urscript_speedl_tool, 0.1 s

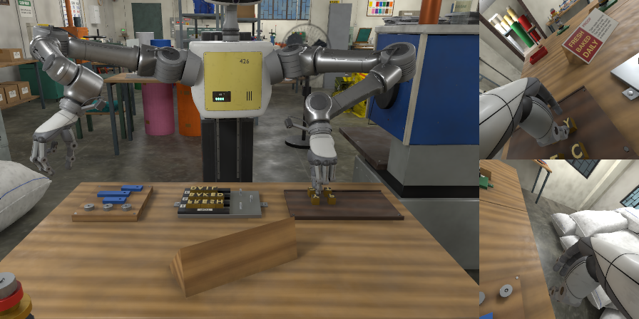R -476 346 891, 0 100 0, -69 0 -72, 29, tips 15 28 134, 25 73 135, 7 73 135, -11 44 72. L 218 419 932, 0 100 -2, -5 2 100, 13, tips 15 -30 134, 17 -72 136, 6 -47 80, -11 -43 71. Base. Camera 478, 0 34 94, 100 0 0

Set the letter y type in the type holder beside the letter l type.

speedl(in_tool([0.000, 0.000, 0.000, 0.00, 0.00, 0.00]), a=5) # right
rq_move(184) # right
set_thumb([0.000, 0.000, 0.000]) # right
set_index([0.000, 0.000, 0.000]) # right
set_middle([0.000, 0.000, 0.000]) # right
set_ring([0.000, 0.000, 0.000]) # right
speedl(in_tool([0.001, 0.000, 0.030, -0.01, -0.01, -0.04]), a=5) # left
rq_move(222) # left
set_thumb([0.000, 0.000, 0.000]) # left
set_index([0.000, 0.000, 0.000]) # left
set_middle([0.000, 0.000, 0.000]) # left
set_ring([0.000, 0.000, 0.000]) # left
set_base([0.000, 0.000, 0.00])
